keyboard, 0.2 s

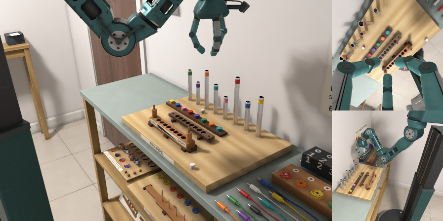R 119 264 949, 0 100 0, -74 0 -67, 32, tips 0 -24 152, 21 12 152, -21 12 152. Base. Camera 573, -2 44 90, 100 5 0

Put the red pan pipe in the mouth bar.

> d14 f4 w8
